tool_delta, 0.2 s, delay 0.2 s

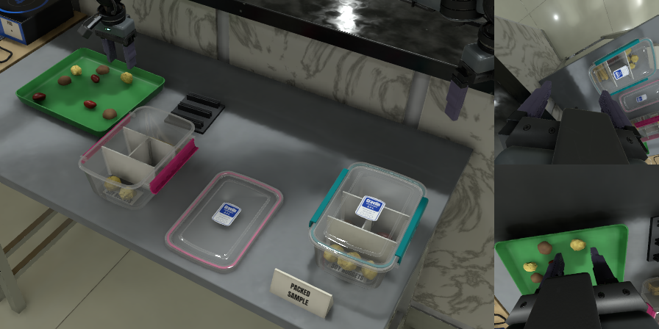R -321 903 1357, 3 100 5, 87 0 -49, 52. L 417 678 879, 0 100 0, -94 0 -34, 94. Base. Camera 1778, 0 69 73, 100 -1 0

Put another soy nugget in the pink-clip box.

R500502511500501500497 L500500500 B500500500
